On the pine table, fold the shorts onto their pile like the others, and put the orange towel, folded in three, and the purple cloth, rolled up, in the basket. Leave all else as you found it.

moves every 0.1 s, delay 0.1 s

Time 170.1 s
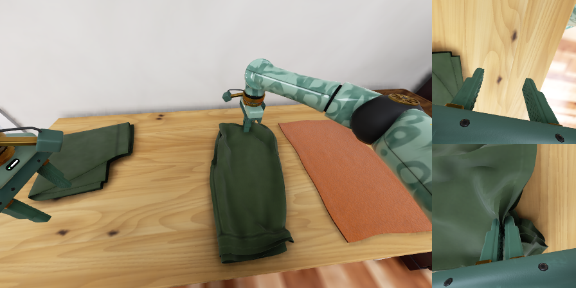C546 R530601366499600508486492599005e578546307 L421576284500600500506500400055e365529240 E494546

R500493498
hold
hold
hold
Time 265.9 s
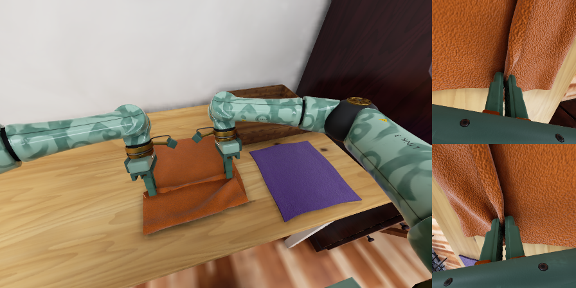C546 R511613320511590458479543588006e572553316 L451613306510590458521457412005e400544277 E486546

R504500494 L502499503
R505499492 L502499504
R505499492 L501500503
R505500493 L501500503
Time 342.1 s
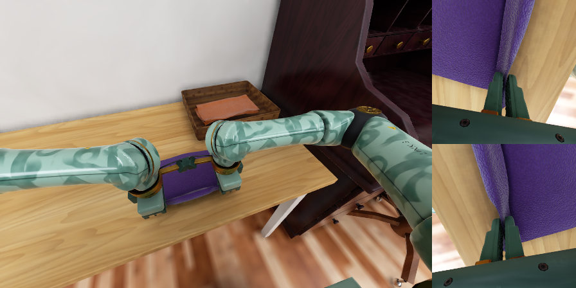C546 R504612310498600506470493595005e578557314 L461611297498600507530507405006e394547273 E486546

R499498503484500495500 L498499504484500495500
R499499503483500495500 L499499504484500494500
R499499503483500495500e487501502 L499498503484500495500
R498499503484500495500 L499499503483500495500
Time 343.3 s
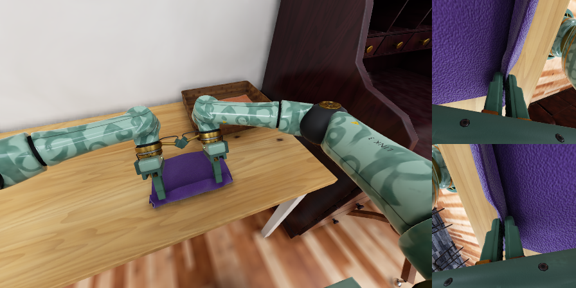C546 R502613316517581445475558578005e559555317 L459612303518581445524442422006e404552279 E486546

hold
hold
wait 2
R501500499
R501501498
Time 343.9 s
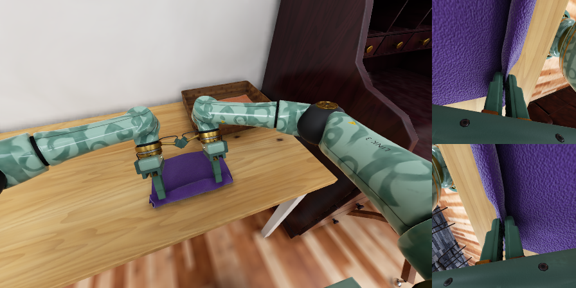C546 R502613316518581444476559577005e558556317 L459612303518581444524441423006e405552279 E486546

hold
hold
hold
R500500502 L499500503
R499500504 L498500506
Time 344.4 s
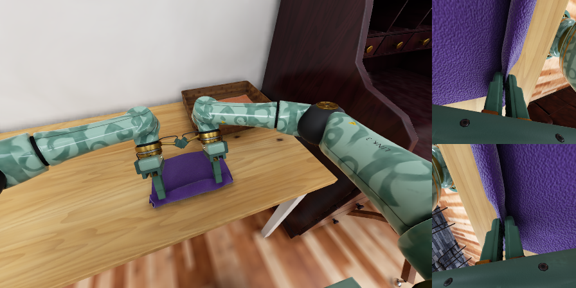C546 R502613316518581444476559577005e558556317 L459612303518581444524441423006e405552279 E486546

R499501504 L497501508
R499501504 L497500508
R499500504 L497500508
R499500504 L498500508
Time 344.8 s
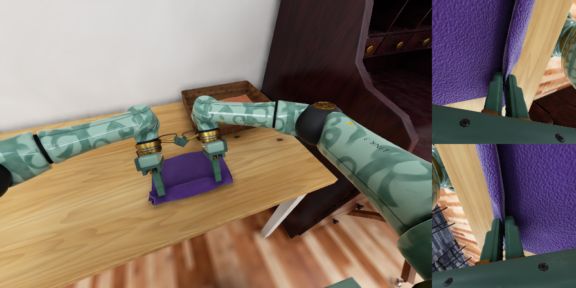C546 R502613318518581444476559577005e557556317 L458613306518581444524441423006e406552280 E486546

L499500505500501501500
hold
L500499500500500500500
hold
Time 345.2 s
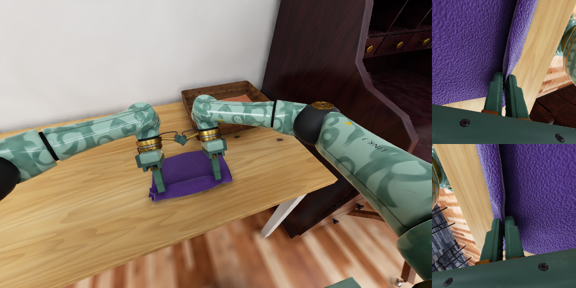C546 R502613319518581444476559577005e556556317 L457613308517581444524441423006e408552281 E486546

R500499500501500500511 L500500500501500500510
R499499503505500502500 L499500503506500502500
R498499506511500504516 L498499506511500504510
R497499507514500505500 L498498507514500504500
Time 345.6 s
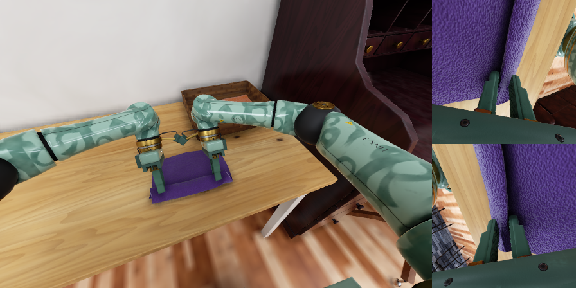C546 R502613319517583446475556579016e557555317 L457613309517583446525444421016e407552281 E486546

R497499506514500505509 L499498506515500504509
R498499507514500505500 L498499507515500504500
R498498507514500505504 L498499507514500504503
R498499506514501504500 L498499506513499504500
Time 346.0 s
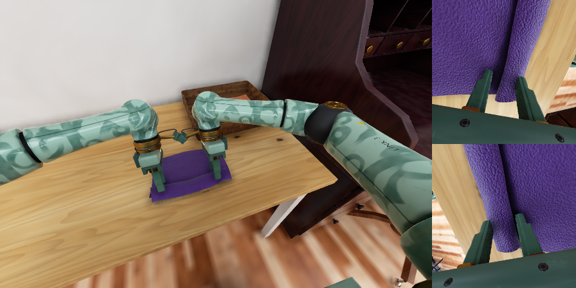C546 R500613322511593464472537588033e563556317 L456612312511593465528463411033e403550279 E486546

R498499505513501504503 L499499504512500504504
R498499505512500504500 L499499504512500504500
R499499505510500503500 L499498504511500503500
R499499503506500502500 L499499502507500502500
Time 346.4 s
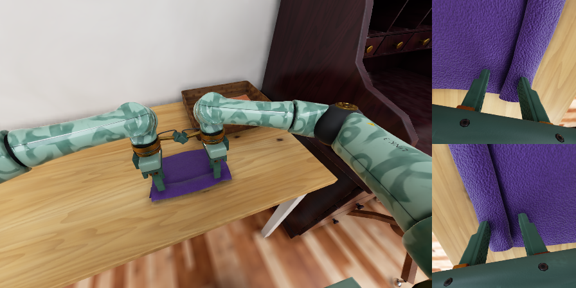C546 R500613325505598483470518594040e567556316 L455612314505598482529482406040e399549277 E486546

hold
hold
R501500499
R501499499501500500505 L500499499500500500505
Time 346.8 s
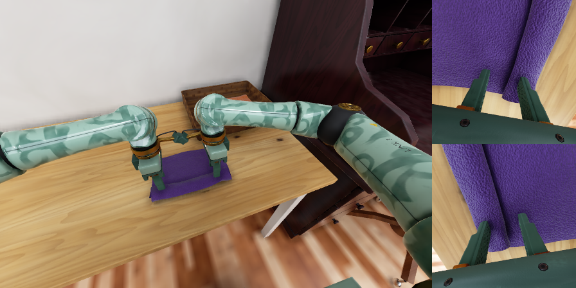C546 R499613326503599488470512595040e568556316 L455612315504599488530488405040e398549276 E486546

R502497498503500501500 L502497497502500500500
R503494497504500501506 L503494494504500501505
R503493496505500501500 L504493493505500502500
R503493496505500502505 L504494493506500502504
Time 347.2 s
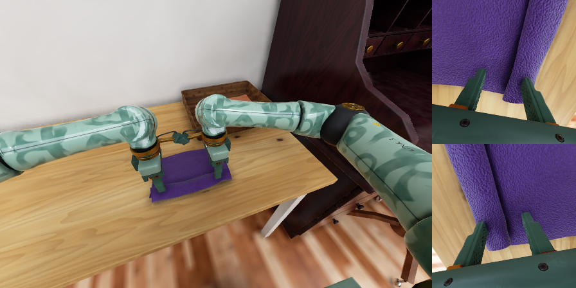C546 R500612325503600491470509595050e570556316 L456611314503600491530491405050e397548275 E486546

R503496495505500502500 L504497492505500501500
R504500493505500502504 L504499491505500501505
R504502491505500501500 L505501490505500502500
R505502492505500501500 L505502490505500502500
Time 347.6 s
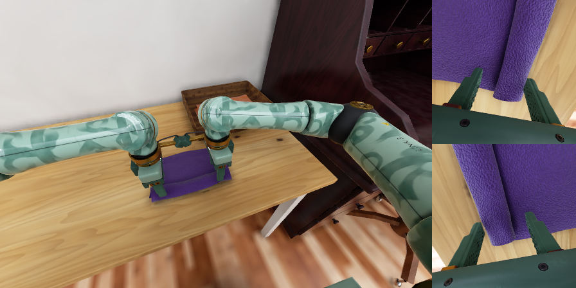C546 R501610323500600499470501595059e574555316 L457610311501600499530499405059e396547275 E486546

R503506495504500501500e506509497 L504506493504500501500
R501510497502500501500 L501510497
R500512499501500501500 L500512499501500500500
R501511499501500500500 L500511500502500501500e500511499
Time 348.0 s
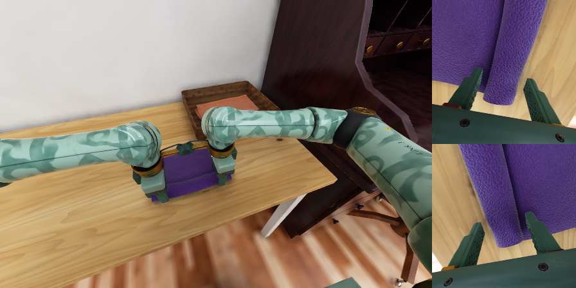C546 R502613321498600505470495595059e576558315 L459612308499600505530505405059e396548274 E486546

R501506499501500500500 L501506499
hold
hold
hold
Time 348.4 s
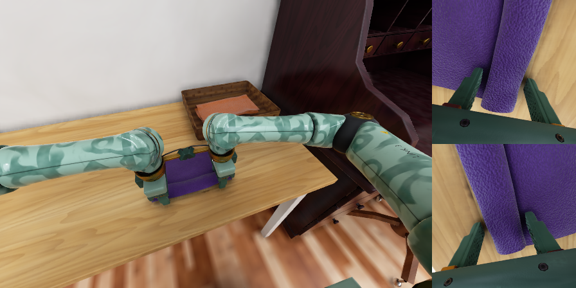C546 R503616321498600506470494595059e576560314 L459615308498600506530507405059e396551274 E486546

hold
hold
R500499500
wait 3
R500499499501500500493 L500500499501500500493
R500499498502500501486 L500500498501500500486
R501499497502500501500 L500499497502500500500
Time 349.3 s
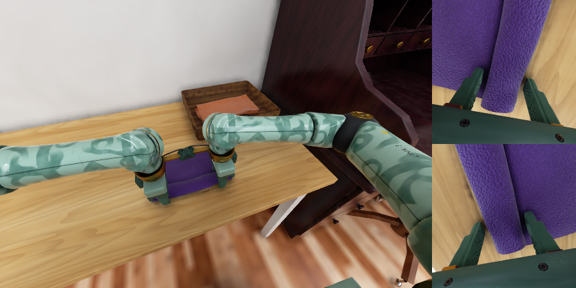C546 R502616321498600507470493595045e576560314 L459615308498600507530507405045e396551274 E486546

R501500497503500501490 L501499497503499501490
R501500498503500501490 L501499498503499501490
R501500497503500501495 L501499498503500501494
R501499497503500501500 L501500497503500501500
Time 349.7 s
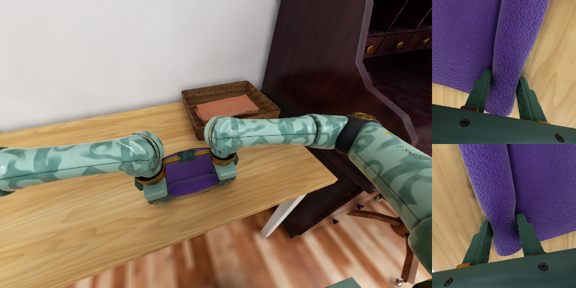C546 R503616320496599511470489595035e577561314 L459615307497599511530511405029e396551274 E486546

R501499496503500501493 L501500496503500501494
R501499496504500501500 L501499496504500501500
R501500496505500501500 L501499496505500501500
R501500497503500501500
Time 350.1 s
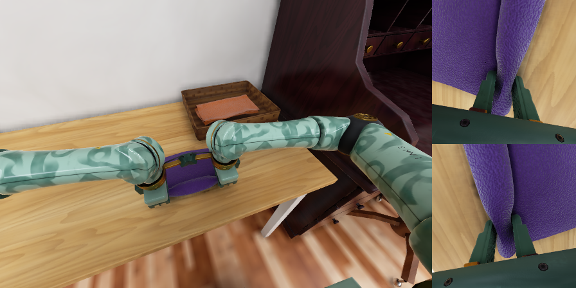C546 R503616319495599516470483594023e579561313 L459615306495599516530517406023e395550274 E486546

hold
R500499500
R500499500500500500503 L500499499500500500503
R500499500500500500490 L500499499500500501490
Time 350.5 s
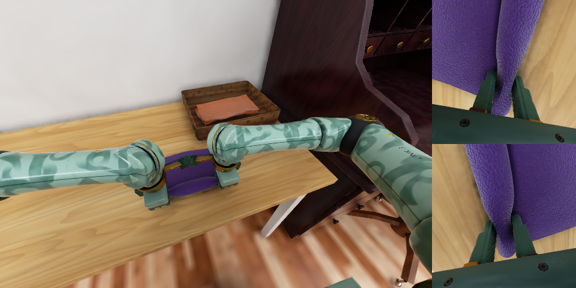C546 R503616318494598518470481594024e579561313 L460615305495598518530518406023e395550273 E486546

R500500499500500500490 L500500499500500501490
R501500499499500500491 L501500499499500500497
R500500498496500498494 L500500499495500498500
R500499499491500497500 L500499499491500497500
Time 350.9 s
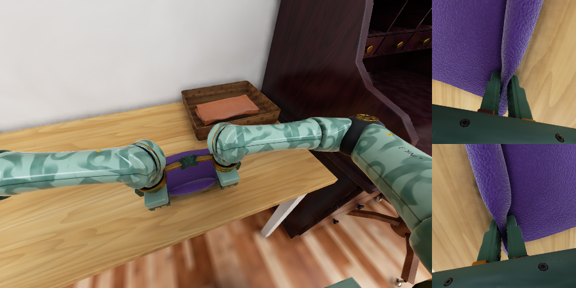C546 R503616318494598516470483594011e579561313 L460615305495598516530517406012e395550274 E486546

R500498500487500496500 L499499500487500496500
R500498501485500495500 L500498501485501496500
R500497501484500494500 L500497501483500495500
R500497501483500494500 L500497501483500495500
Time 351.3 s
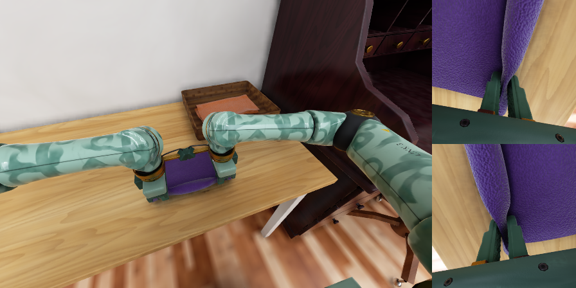C546 R503615318501600497470503595011e576559314 L460615305501600497530497405011e396550274 E486546

R499496501483500495500 L499497501484500495500
R499496501484500495500 L499497500484500495500
R499497501485500495500 L500497501484500495500
R499498501485500495500 L500497501485500495500
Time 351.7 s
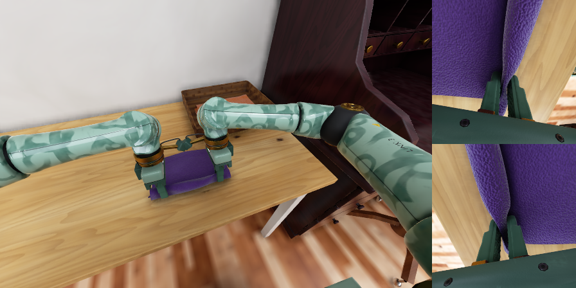C546 R503614319509596473471528592011e570556316 L459613306508596473529472409011e399550276 E486546

R500498502485500495500 L500498501485500495500
R500498501485500495500 L499498502485500496500
R499498501485499495500 L499498502485501496500
R499498502486499496500 L499498502486500496500
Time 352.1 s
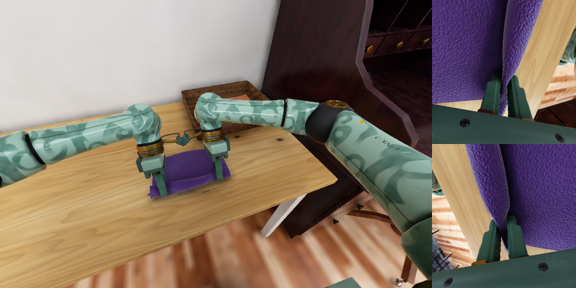C546 R503613320515587453474550583011e562555317 L459613307515587453526450417011e404551279 E486546

R499498501491500497500 L500499501491500497500
hold
L500499499
hold
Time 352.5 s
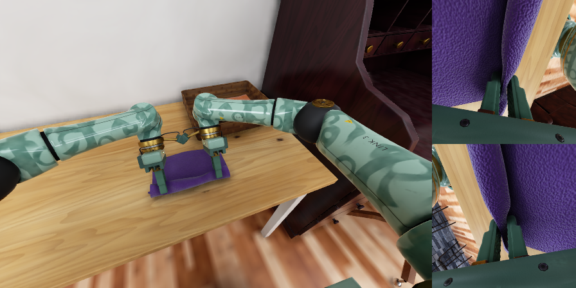C546 R503613320518580443476559577011e556554317 L459612307518581444524441423011e409552281 E486546

hold
hold
R499498503502500501508 L499498503502500501507
R498498506505500502514 L498498506504500502514
R498497508506500502500 L498498507505500502500
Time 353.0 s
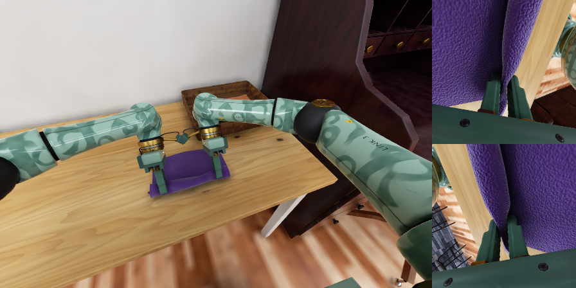C546 R502613321518581444475558577019e556554317 L459612308518581445524442422013e408552281 E486546

R498498508505500502505 L498498507506500501505
R497499508506500502500 L497499508507500502500
R497500508508500502505 L497500509508500503505
R498500509509500503500 L497500509509500503500
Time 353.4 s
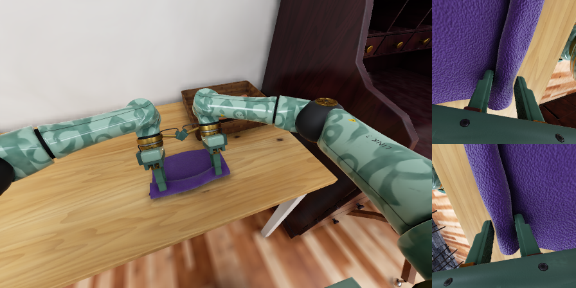C546 R501612324515586451474551582030e557554317 L458612311515586452526449418030e408551281 E486546

R497500509509500503505 L497500509509500503505
R497500509509500503500 L497500509509500502500
R497500509509500503500 L497500509509500502500
R497500509509501503500 L497500509509500503500
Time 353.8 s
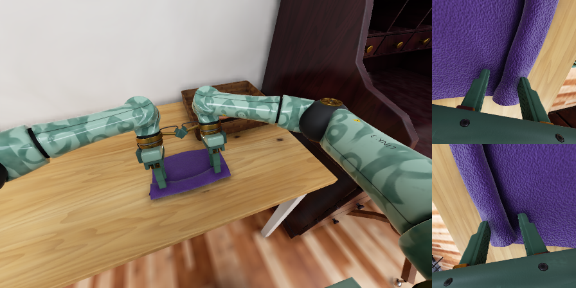C546 R500612328512592463472539588040e559554317 L456612315512592463528461412040e406550280 E486546

R497500510509500503500 L497499510509499503500
R497500510509500503500 L497499511509500503500
R496500510509500503503 L497500511509500503500
R497500510509500503500 L497500510509500503500
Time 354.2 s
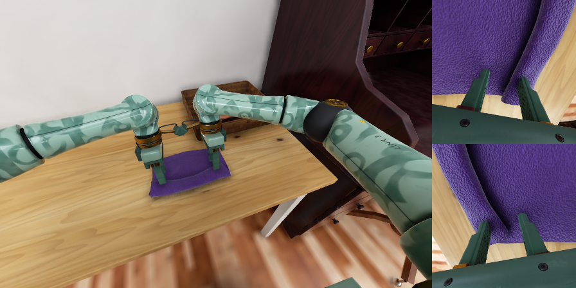C546 R499612333508597475471526592040e561554317 L455612320508597475529474408040e404549280 E486546

R497499510509500503500 L497499509509500502500
R498499506 L498499506506500501500
hold
hold
